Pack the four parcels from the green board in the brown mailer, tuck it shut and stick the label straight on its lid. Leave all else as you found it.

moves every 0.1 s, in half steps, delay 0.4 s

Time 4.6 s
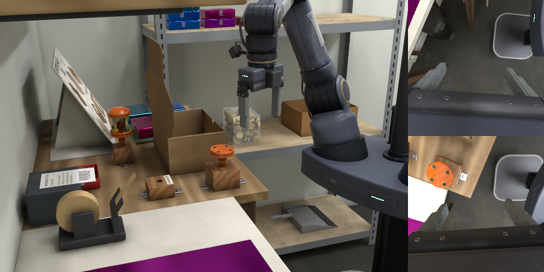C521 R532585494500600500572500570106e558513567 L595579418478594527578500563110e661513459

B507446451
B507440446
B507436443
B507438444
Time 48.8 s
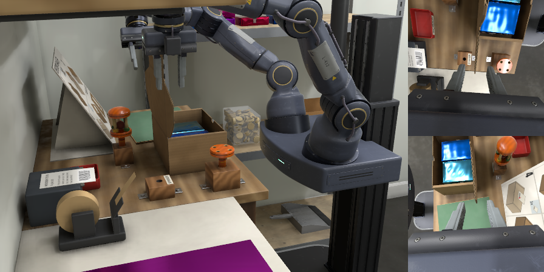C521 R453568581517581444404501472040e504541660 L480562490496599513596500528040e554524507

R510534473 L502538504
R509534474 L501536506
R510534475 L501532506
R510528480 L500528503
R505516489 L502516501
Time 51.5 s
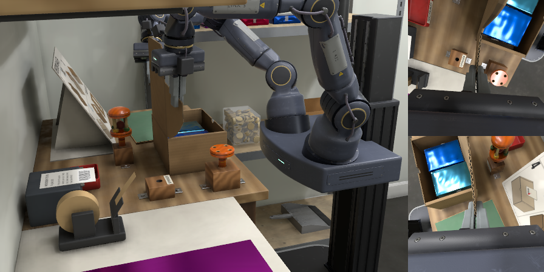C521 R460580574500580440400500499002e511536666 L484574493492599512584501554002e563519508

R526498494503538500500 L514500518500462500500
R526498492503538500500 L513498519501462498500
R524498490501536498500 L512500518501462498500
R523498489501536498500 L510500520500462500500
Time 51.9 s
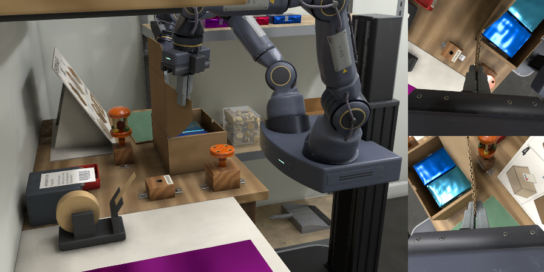C521 R465580573484580443404500527002e522527668 L487574496489599509565500576002e569516510

R521498488501536498500 L510500520500462500500
R521498485501538498500 L508500520500462500500
R519498484501538498500 L508500520500462500500
R519498484501538498500 L505500521500462500500
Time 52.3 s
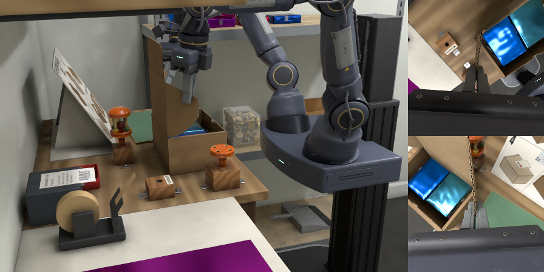C521 R470580571468580450416500554002e532519664 L489574500487599506541500591002e573514512

R517500483501538498500 L504500522500462500500
R516500482500538500500 L502500521500462500500
R514500481500536500500 L502500521500464500500
R514500481499534502500 L502500521500464503500
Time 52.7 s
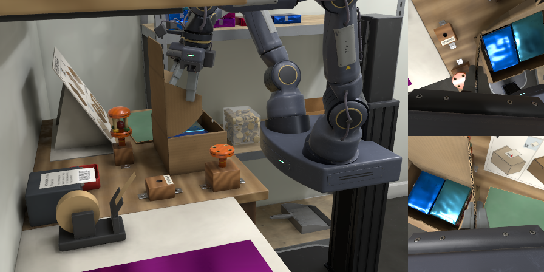C521 R473580568455580461434500576002e537515658 L491574504486599502513500599002e576512514

R516506485497532508500 L508506520499468509500
R521512488494528515500 L513510519497472518500
R522518494491520523500 L520516517494480525500
R520522500490510527500 L523520512492488531500
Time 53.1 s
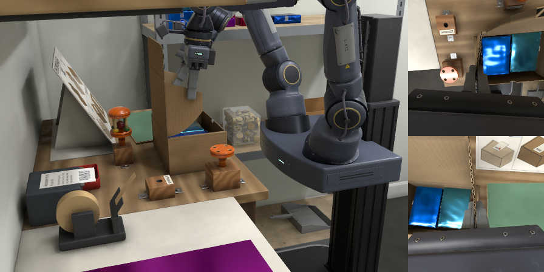C521 R476580564445580476459500591002e536514650 L491574509486599497485500599002e577511517

R519526504489504532500e501498486 L526524509491494533500
R518526506491500533500 L525526506491498533500
R517528507491498533500 L524528505488502533500
R514526508493498530500 L522526504489504529500
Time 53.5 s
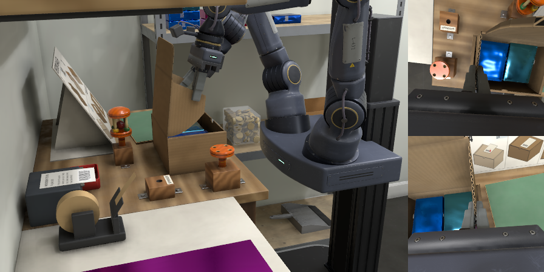C521 R480583561430570482476501597002e536512643 L493577512471595490467500595002e586509517

R510524507496496526500 L519524504488504526500
R507522507497494525500 L516522502489506522500
R505518506499496519500 L512518501491506516500
R505510504499498512500 L509512501496502509500
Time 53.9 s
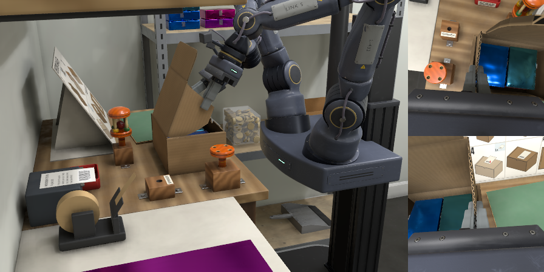C521 R483589562415548477474502597002e536512639 L498583514448584483468499595002e602510512

R505506504 L508506503499500504500
R503502502 L505502504500500500500
hold
hold
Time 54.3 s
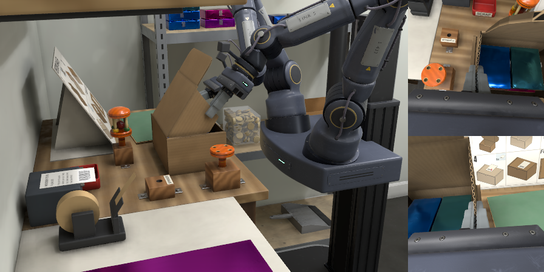C521 R484593563409532472471499596002e531515631 L501587514434573480472500596002e609512510

L502500501498500499522
hold
hold
L500500503501500498500
hold
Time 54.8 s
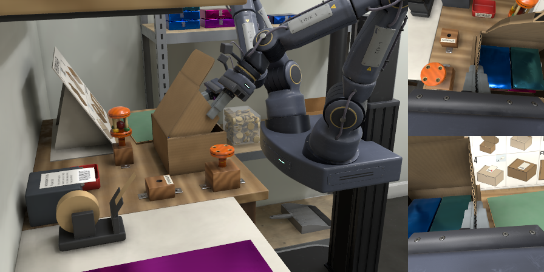C521 R484593564409530472470499596002e530515629 L501587514433572480472500596002e610512510

hold
hold
hold
L514486505
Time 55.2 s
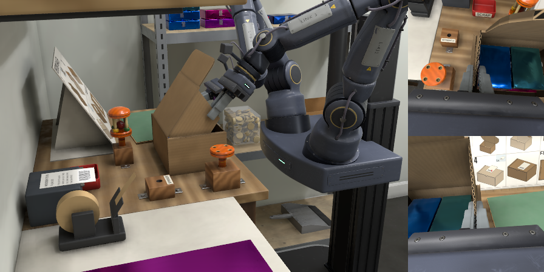C521 R484593564409530472470499596002e530515629 L501588514433572480472500596017e609512510

L533464512
L545450513498504499500
L546448511496512495500e558530471
L538446505495520489540e547530470
L530446497493528485540e532526473
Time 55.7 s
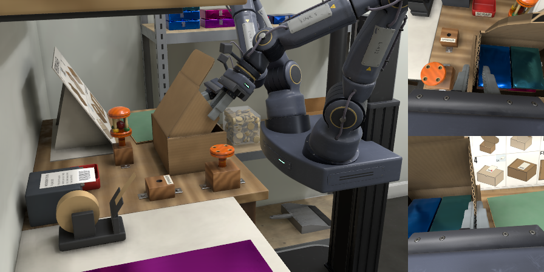C521 R484593564409531472470499595002e530515629 L502587514434572480472500596024e611512510

L518448486492530484540
L511446481490532483540
L504450481490532483540
L500448480492532484530
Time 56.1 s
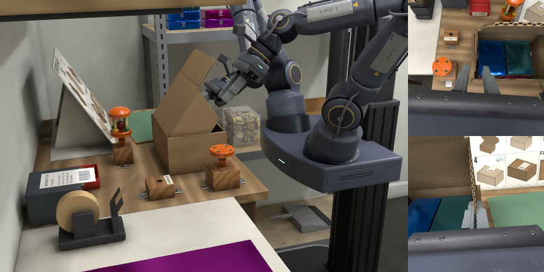C521 R484593564409531472470499595002e530515629 L511576516435574484480503598024e623518503

L494450481492530484500
L488452482490530483500
L484456488490532483500
L477456494492532484500
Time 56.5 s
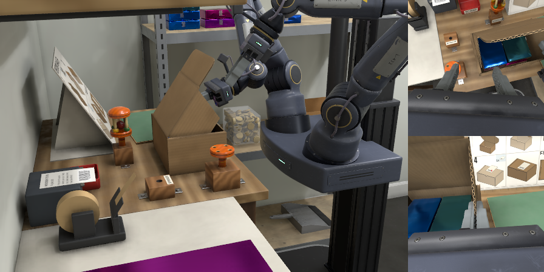C521 R484593564409531472470499596002e530515629 L514564512442581494505511599069e624521501

L473462500491530486500
L468466507491532486500
L462472515492532484500
L459478522492532484500
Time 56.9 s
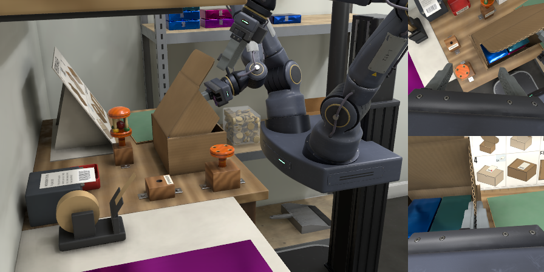C521 R484593564409531472470499596002e530515629 L511554508452588501529515594085e616516504

L457486528491532486500
L458496534491530486500
L458504541492530484500
L460510542492532484500
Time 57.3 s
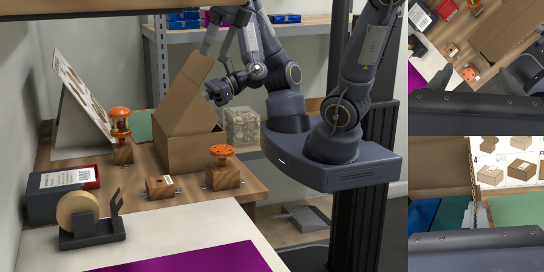C521 R484593564409531472470499596002e530515629 L504547509463593506553516584085e601510513

L465514541492532484500
L471518541492530484500e435512535
L475520538492530487500e441514534
L477520538491532486500e443516528
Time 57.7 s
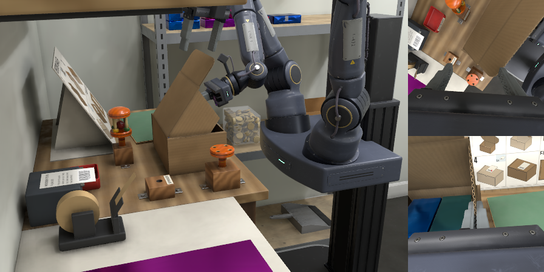C521 R484593564409531472470499596002e530515629 L494546516476597507572513568085e584508523

L481518533492530484500e446518523
L484516525493526485500e453518520
L490512517496520492500e465514514
L497504508498508496500e486508505
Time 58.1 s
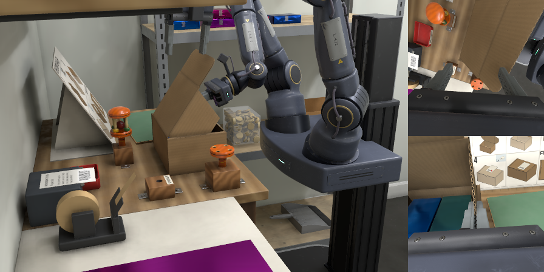C521 R484593564409531472470499595002e530515629 L487550525489599504587507548085e569511531

Le494502501
hold
hold
L514508505500500503500
